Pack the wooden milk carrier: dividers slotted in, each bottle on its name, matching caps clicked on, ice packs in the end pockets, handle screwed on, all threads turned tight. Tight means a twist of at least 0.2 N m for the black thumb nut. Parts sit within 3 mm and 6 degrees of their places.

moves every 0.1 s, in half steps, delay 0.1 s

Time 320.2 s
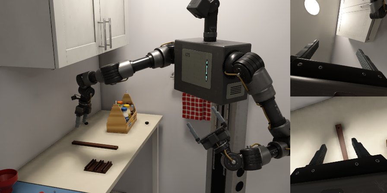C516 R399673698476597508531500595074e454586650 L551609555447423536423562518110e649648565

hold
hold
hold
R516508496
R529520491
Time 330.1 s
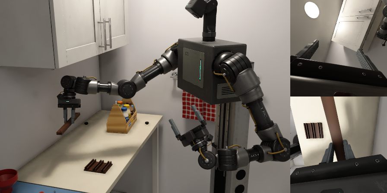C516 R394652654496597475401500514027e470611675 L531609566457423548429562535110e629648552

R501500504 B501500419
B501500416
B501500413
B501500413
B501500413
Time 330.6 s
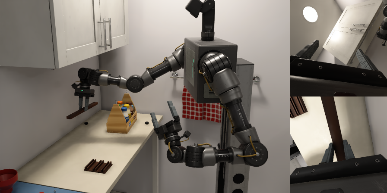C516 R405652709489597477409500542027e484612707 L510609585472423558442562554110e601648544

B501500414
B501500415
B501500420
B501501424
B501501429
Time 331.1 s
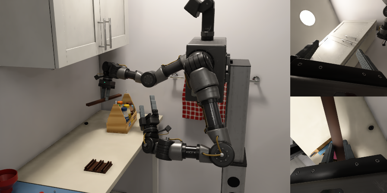C516 R432652760483597481426500567027e507612734 L496609610491423564461562569110e570648544

R500498498 B501501436
B501501442
B501501450
R500498498 B501501458
B501501466
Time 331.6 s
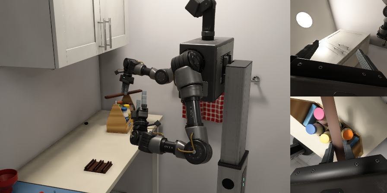C516 R462652791479597485443500582027e529611750 L491609631505423564477562575110e548648550

B501501475
R498500499 L499500496 B501501485
R495500497
hold
hold
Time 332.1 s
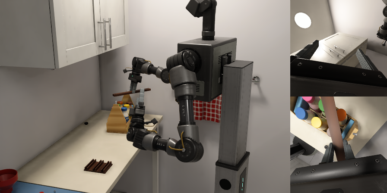C516 R473652800478597487449500586027e537611754 L490609639510423563483562577110e540648553

L502500500
hold
hold
hold
L500500498
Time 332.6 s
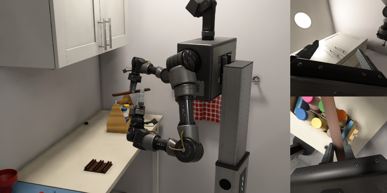C516 R472652800478597487449500586027e537611754 L490609638510423564483562577110e541648553

hold
hold
R500498500 B500500500
R496494493500496500500
R492490485500488500500
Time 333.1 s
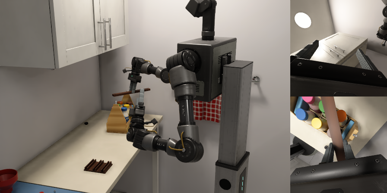C516 R472652800478597487449500586027e537611754 L490609638510423563483562577110e541648553

R484484473500478500500
R479478464500470500500
R476474458500464500500
R476476458500460500500
R476478460498460500500
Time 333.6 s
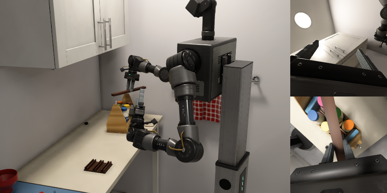C516 R468647792482597482431500572027e534609752 L490609638510423563483562577110e541648553

R476480460498460500500
R476482460500460500500
R475484461500460502500
R473488461500460502500
R471494464500464500500
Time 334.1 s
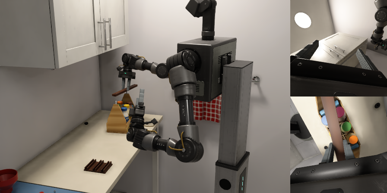C516 R462643782489597477410500544027e529602749 L490609638510423563483562577110e541648553

R472504469500468500500
R476512477500476500500
R484514485498482500500
R492510492500490500500
R500506498500496502500
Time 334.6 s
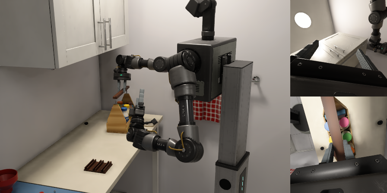C516 R456645776494597475403501524027e525592748 L490609638510423563483562577110e541648553

hold
hold
hold
R500502500
R498506500500498498500
R500510500
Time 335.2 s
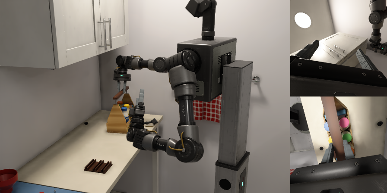C516 R456646776494597475402500522027e525593748 L490609638510423563483562577110e541648553

R500512502
R500516500
R500514500
R500514500
R500510500
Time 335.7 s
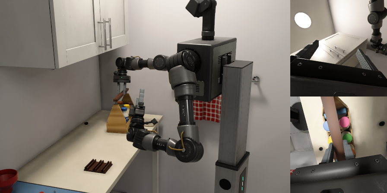C516 R456649776495597475402501521027e525590750 L490609638510423563483562577110e541648553

hold
hold
hold
R500504500
R500512500
R500518500
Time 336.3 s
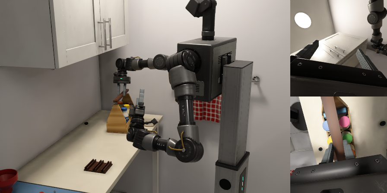C516 R456651776495597475402501521027e525589750 L490609638510423563483562577110e541648553

R500520500
R500516502
R502512500500500500523
hold
hold
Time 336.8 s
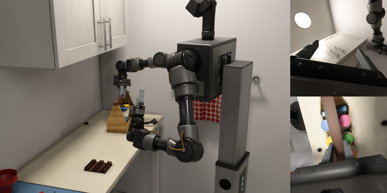C516 R456655776495597475402500521027e525586752 L490609638510423564483562577110e541648553

hold
hold
hold
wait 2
R500490502e501516494
R501482506e503530485
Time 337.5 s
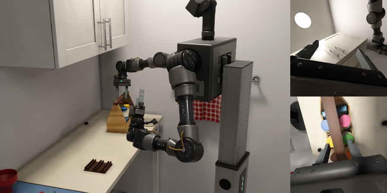C516 R456655776495597475402501521050e525586752 L490609638510423563483562577110e541648553

R510470516503504505500e504562474
R521462528504506509510e516576474
R539462542506510515500e532590488
R560474564506514519500e548596505
R575492577507518521500e558594511
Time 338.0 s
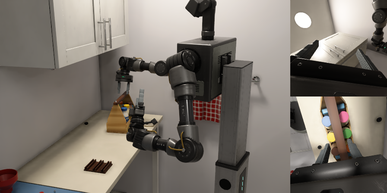C516 R459648781488597478403494525051e528601748 L489609638510423563483562577110e541648553

R584510579506520519500e561582515
R586532570506522515500
R583550559502522510500
R581568547499524504500
R576578536496522501500
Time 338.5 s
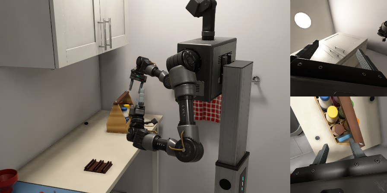C516 R479651799470594486411478540060e543622750 L490609638510423564483562577110e541648553

R576588526491522498500
R570594517488522493500
R565596507485522489500
R560596503482520486500
R553586500482518486500
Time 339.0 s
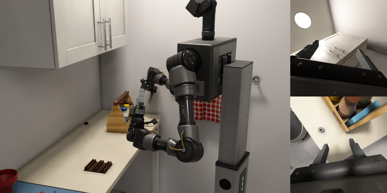C516 R497673805470594484420485558060e552632749 L490609638510423564483562577110e541648553

R541570499485512487500
R530550497490508490500
R520534497494506493500
R512516499497504497500
R504506499
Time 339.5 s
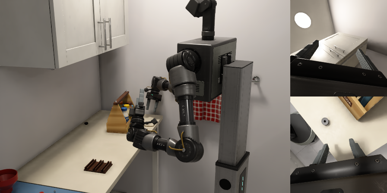C516 R507689804477594476426500567060e556633751 L490609638510423564483562577110e541648553

hold
R500500500
hold
B499500502
B495500512
B488500529
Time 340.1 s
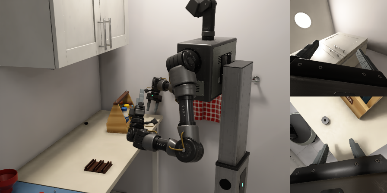C516 R507690804478594475426500568060e556633751 L490609638510423564483562577110e541648553

R499498496 B482499543
B481499545
L504498493 B486500533
hold
R498506509
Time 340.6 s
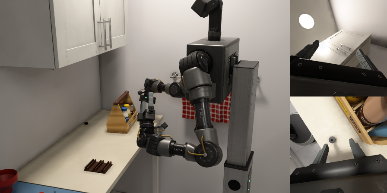C516 R495689788481594473418500558060e550633743 L499609621502423564474561575110e558648545

L493502512
hold
hold
hold
hold
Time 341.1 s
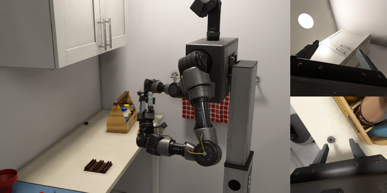C516 R495690790481594473419500558060e550633743 L498609623503423564474562574110e559648545

hold
hold
hold
R508504482500502500500
R515508466500506502500
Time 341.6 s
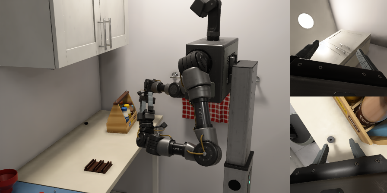C516 R495690790481594473419500558060e550633743 L498609623502423564474562574110e559648545

R519518459498508500500
R519520467498508500500
R514516482
hold
R500502500
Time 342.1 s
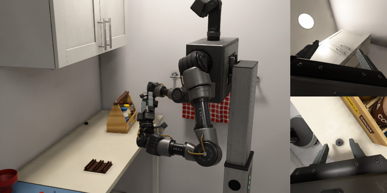C516 R499694782479594473422500563060e554640735 L498609623503423564474562574110e559648544

hold
hold
R500512498
R499524496
R499534496
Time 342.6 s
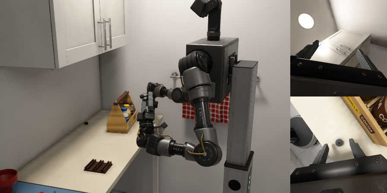C516 R499695782479594473422500562060e554640735 L498609623503423564474562574110e559648544

R500536500502500501500
R500534500
R501528498500500500460
R500518498500500500460
R500512500500500500460
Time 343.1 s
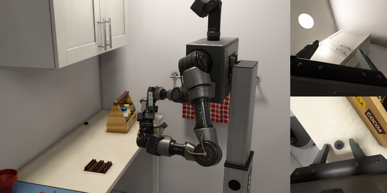C516 R499703782479594473422500562055e553639734 L498609623502423564474562574110e559648545

R500506500500500500460
R500502502500500500467
hold
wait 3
R500492500
R500478500500502500500
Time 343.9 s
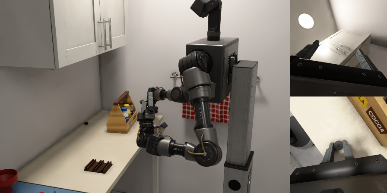C516 R499704782478594473422500562024e552639735 L498609623502423564474562574110e559648545

R496450501502512501500
R489426498503524505500
R478410495504532507500
R472410492502536508500
R465416492501538506500
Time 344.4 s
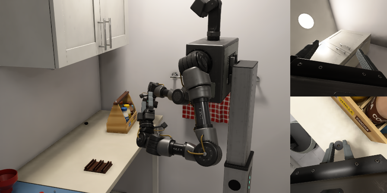C516 R497693782474594478429497570024e554642731 L498609623503423564474562574110e559648545

R461422491499540506500
R457428490499540506500
R454432488499540506500
R455436484499538506500
R454440480497538505500
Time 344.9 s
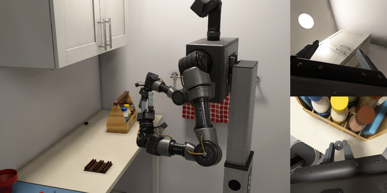C516 R487672779462592491460492591024e554641731 L498609623503423564474562574110e559648545

R453444476497540505500
R451446474495540503500
R452450472495538503500
R454452468495538503500
R455456463496540501500
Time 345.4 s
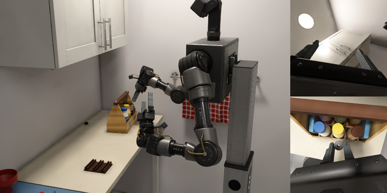C516 R475658773458591502493495600024e550637735 L498609623503423564474562574110e559648545

R454458459494540499500
R451460458494540499500
R451462456494538499500
R451464448495538497500e460458503
R452468441495538495500e455456494
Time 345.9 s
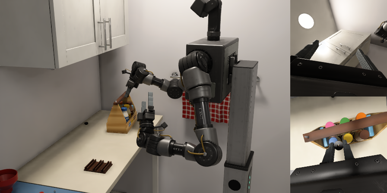C516 R463648763461591512527499596024e543629740 L498609623502423564474562574110e559648545

R451472438495538495500
R453478437495538495500
R458492442497532495500
R466504452497524495500
R480512468497516497500
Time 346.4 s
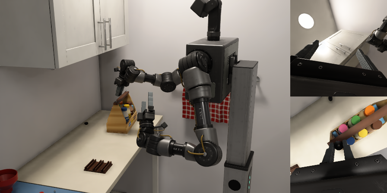C516 R452642748470593520556500583024e531617735 L498609623502423564474562574110e559648545

R492514483500510498500
R499512496
R500506500
hold
hold
